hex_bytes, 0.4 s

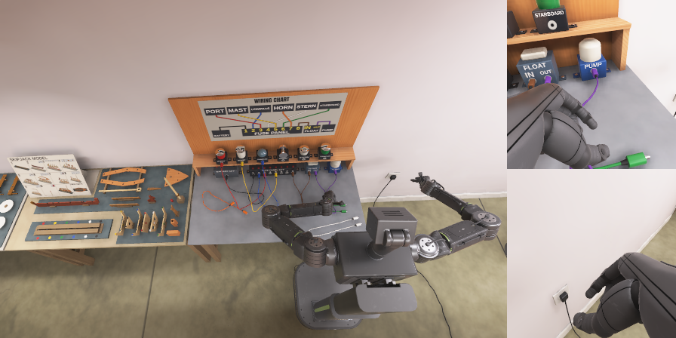R 856 1441 726, -33 81 48, 91 14 39, 12, tips 13 22 105, 13 57 106, 5 36 62, -9 33 56, -18 33 50. L 385 1458 621, 57 82 5, 15 -4 -99, 12, tips 12 -22 105, 13 -57 105, 5 -37 62, -8 -34 55, -18 -32 50. Base. Camera 1538, -6 87 50, 100 6 0

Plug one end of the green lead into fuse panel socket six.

800800800800800800DA680080080080080080080080080080080080080080080083C8C58FE7C17F28DFDA2800800800800800800800800800800800800800800800800800800
